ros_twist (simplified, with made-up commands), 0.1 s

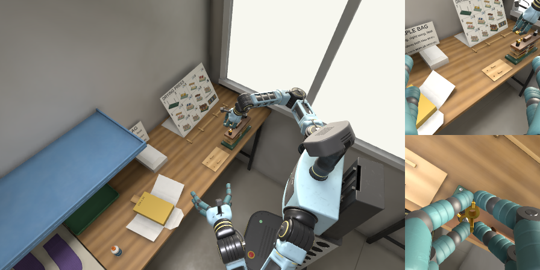R 505 -284 190, 35 -4 -94, 31 -94 16, 0, tips 19 -6 130, 19 8 130, -19 6 130, -19 -8 130. L 394 238 403, 58 -75 -32, -80 -61 -1, 112, tips 19 66 131, 19 -66 131, -19 -66 131, -19 66 131. Base. Camera 260 596 1231, 26 -56 -78, -92 -40 -1

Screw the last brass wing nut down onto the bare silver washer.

right_twist: {linear: {x: -0.068, y: -0.180, z: 0.002}, angular: {x: 0.25, y: 0.26, z: -0.97}}
right_gripper: {position: 0.000}
right_thumb: {thumb_x: 0.000, thumb_y: 0.000, thumb_z: 0.000}
right_index: {index_x: 0.000, index_y: 0.000, index_z: 0.000}
right_middle: {middle_x: 0.000, middle_y: 0.000, middle_z: 0.000}
right_ring: {ring_x: 0.000, ring_y: 0.000, ring_z: 0.000}
left_twist: {linear: {x: 0.000, y: 0.000, z: 0.000}, angular: {x: 0.00, y: 0.00, z: 0.00}}
left_gripper: {position: 0.112}
left_thumb: {thumb_x: 0.000, thumb_y: 0.000, thumb_z: 0.000}
left_index: {index_x: 0.000, index_y: 0.000, index_z: 0.000}
left_middle: {middle_x: 0.000, middle_y: 0.000, middle_z: 0.000}
left_ring: {ring_x: 0.000, ring_y: 0.000, ring_z: 0.000}
cmd_vel: {linear: {x: 0.000, y: 0.000}, angular: {z: 0.00}}
